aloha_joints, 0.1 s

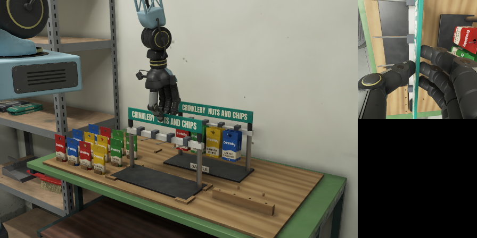R joints -20 42 -5 123 25 9 -24, 598 152 267, 12 4 -99, 96 27 12, 0, tips 0 -13 176, 30 10 178, 0 10 178, -30 10 178. Torso joints 872. Camera -186 -925 614, 60 75 -26, 78 -62 0
[-0.346, 0.731, -0.086, 2.152, 0.432, 0.150, -0.412, 0.00, 0.000, -0.013, 0.176, 0.030, 0.010, 0.178, 0.000, 0.010, 0.178, -0.030, 0.010, 0.178, 0.872]

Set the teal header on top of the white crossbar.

[-0.337, 0.743, -0.076, 2.151, 0.433, 0.139, -0.414, 0.00, 0.000, 0.006, 0.166, 0.030, 0.000, 0.174, 0.000, -0.001, 0.174, -0.030, 0.001, 0.174, 0.872]
